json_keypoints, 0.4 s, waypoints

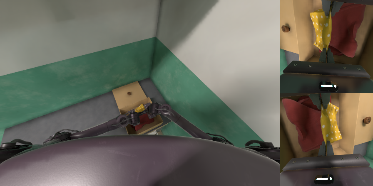R 410 -54 96, 28 20 -94, 86 39 34, 4. L 362 50 95, 33 7 -94, -86 -39 -33, 3. Base. Head 0 58. Camera 123 0 856, 53 0 -85, 0 -100 0
{"right": {"points": [376.4, -78.0, 208.2, 399.8, -58.8, 91.5, 420.2, -49.4, 99.5]}, "left": {"points": [321.7, 41.7, 208.3, 351.7, 45.8, 91.6, 371.5, 54.9, 99.3]}, "base": [0.0, 0.0, 0.000], "head": [0.000, 1.013]}

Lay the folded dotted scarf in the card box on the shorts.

{"right": {"points": [364.1, -83.8, 205.2, 385.1, -65.7, 88.0, 403.2, -57.4, 94.4]}, "left": {"points": [309.5, 36.3, 206.1, 336.9, 39.3, 88.8, 355.4, 47.7, 95.3]}}
